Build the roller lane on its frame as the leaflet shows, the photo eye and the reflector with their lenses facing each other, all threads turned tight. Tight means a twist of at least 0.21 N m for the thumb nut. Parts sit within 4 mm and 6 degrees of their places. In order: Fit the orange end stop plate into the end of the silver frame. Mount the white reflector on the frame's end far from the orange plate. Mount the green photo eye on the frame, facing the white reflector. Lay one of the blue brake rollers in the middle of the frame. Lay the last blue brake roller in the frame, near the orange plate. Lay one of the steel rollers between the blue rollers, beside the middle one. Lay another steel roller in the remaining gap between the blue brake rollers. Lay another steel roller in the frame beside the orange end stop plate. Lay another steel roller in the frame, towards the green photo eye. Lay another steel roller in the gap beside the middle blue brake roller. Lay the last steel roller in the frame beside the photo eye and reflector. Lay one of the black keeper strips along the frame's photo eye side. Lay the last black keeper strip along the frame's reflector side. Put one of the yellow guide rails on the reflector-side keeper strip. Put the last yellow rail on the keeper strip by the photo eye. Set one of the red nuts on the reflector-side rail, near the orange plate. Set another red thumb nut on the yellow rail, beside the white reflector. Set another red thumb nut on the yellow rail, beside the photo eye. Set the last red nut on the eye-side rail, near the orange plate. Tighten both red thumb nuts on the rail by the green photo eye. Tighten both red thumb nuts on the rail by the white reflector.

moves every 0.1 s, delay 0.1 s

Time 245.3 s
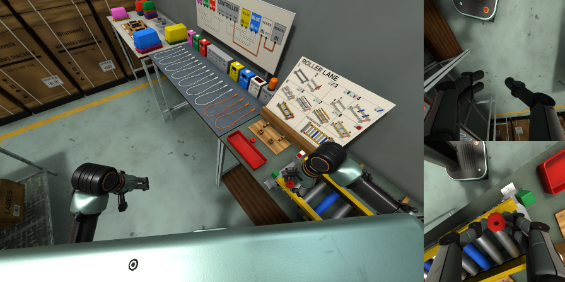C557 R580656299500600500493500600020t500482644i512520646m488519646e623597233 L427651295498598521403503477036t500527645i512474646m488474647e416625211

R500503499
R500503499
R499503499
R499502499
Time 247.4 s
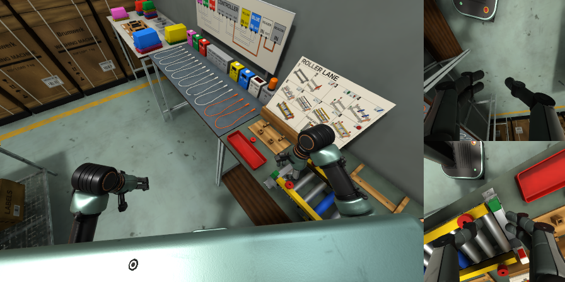C557 R575653317499600501481499598038t500472645i512527647m488527646e603617243 L427651295498598521403503477036t500527645i512474646m488474647e416625210

R485500547505491502500
R485500548505491502500
R485499547503491501500
R485499548501491499500
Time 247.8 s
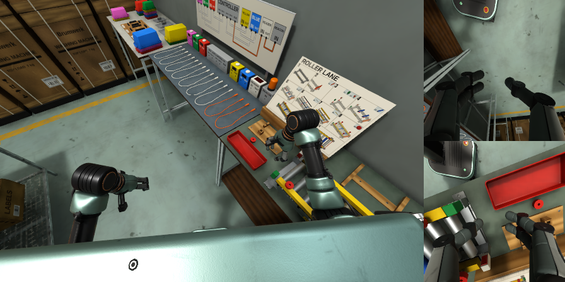C557 R568653337495600507469492595038t500472645i512527647m488527646e586624259 L427651295498598521403503477036t500527645i512474646m488474647e416625210

R484500549498491497500
R484501548496491495500
R484502548496491495500
R487511542498491497500
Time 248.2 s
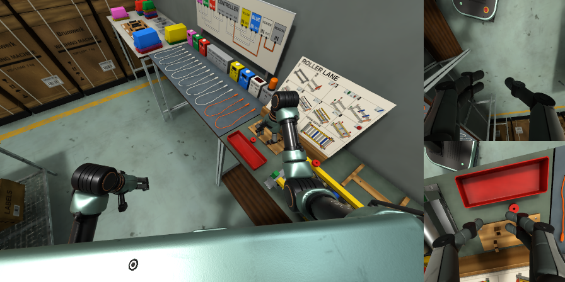C557 R562654358498600501456498590038t500472645i512527647m488527646e569620279 L427651294498598520403503477036t500527645i512474646m488474647e416625210

R490526533500491499500
R495536519501492500500
R499535508501494500500
R501527502
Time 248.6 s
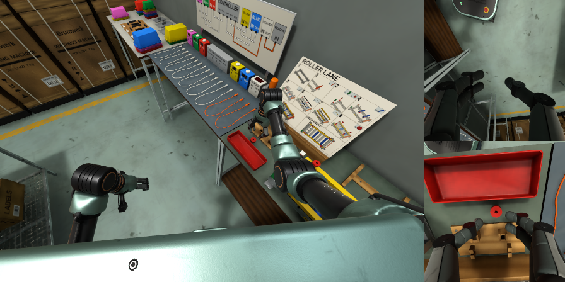C557 R558665371500600499445501583038t500472645i512527647m488527646e561612291 L427651294498598520403503477036t500527645i512474646m488474647e416625210

R501518499501499500500
R501509499
R500504498501500500500
hold
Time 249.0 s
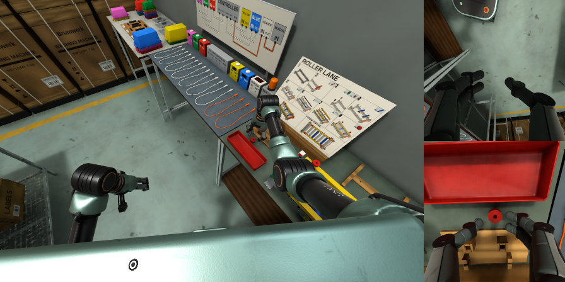C557 R558672371500600500443500582038t500472645i512527647m488527646e561612292 L427651294498598521403503477036t500527645i512474646m488474647e416625210

hold
R501499499
hold
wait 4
R502507500
